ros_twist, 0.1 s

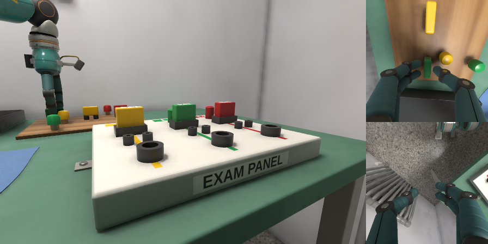R 429 -305 161, -1 2 -100, 1 100 2, 34, tips 0 -26 145, 12 25 146, -12 25 147. L 537 473 47, -1 1 -100, -71 -71 0, 24, tips 0 21 146, 12 -19 147, -12 -20 147. Base. Head 14 12. Camera 179 23 103, 95 24 -20, 25 -97 0

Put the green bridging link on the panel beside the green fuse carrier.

right_twist: {linear: {x: 0.000, y: 0.000, z: 0.000}, angular: {x: 0.00, y: 0.00, z: 0.00}}
right_gripper: {position: 0.034}
right_thumb: {thumb_x: 0.000, thumb_y: 0.000, thumb_z: 0.000}
right_index: {index_x: 0.000, index_y: 0.000, index_z: 0.000}
right_middle: {middle_x: 0.000, middle_y: 0.000, middle_z: 0.000}
left_twist: {linear: {x: 0.000, y: 0.000, z: 0.000}, angular: {x: 0.00, y: 0.00, z: 0.00}}
left_gripper: {position: 0.024}
left_thumb: {thumb_x: 0.000, thumb_y: 0.000, thumb_z: 0.000}
left_index: {index_x: 0.000, index_y: 0.000, index_z: 0.000}
left_middle: {middle_x: 0.000, middle_y: 0.000, middle_z: 0.000}
cmd_vel: {linear: {x: 0.000, y: 0.000}, angular: {z: 0.00}}
head: {pan: 0.00, tilt: 0.00}
